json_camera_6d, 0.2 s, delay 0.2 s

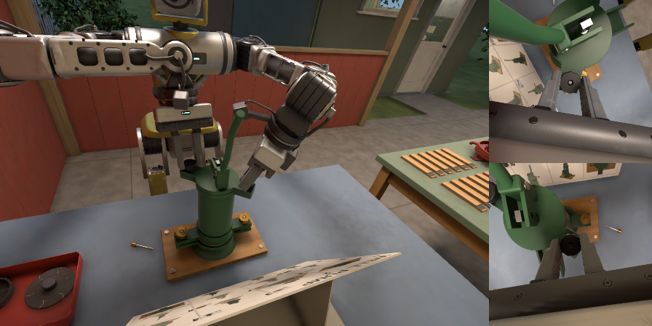R -120 -2 526, 6 96 28, -89 18 -42, 27. L 6 33 499, -46 64 61, 30 -54 79, 28. Base. Camera 570, 11 -80 -58
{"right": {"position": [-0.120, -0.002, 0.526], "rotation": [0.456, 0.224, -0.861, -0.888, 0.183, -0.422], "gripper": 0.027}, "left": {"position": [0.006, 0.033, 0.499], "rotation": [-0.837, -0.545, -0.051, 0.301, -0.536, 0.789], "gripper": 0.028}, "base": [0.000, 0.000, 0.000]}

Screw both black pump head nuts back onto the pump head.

{"right": {"position": [-0.119, -0.002, 0.526], "rotation": [0.048, 0.246, -0.968, -0.994, -0.085, -0.071], "gripper": 0.038}, "left": {"position": [0.007, 0.034, 0.498], "rotation": [-0.630, -0.733, 0.257, 0.685, -0.368, 0.629], "gripper": 0.043}, "base": [0.000, 0.000, 0.000]}
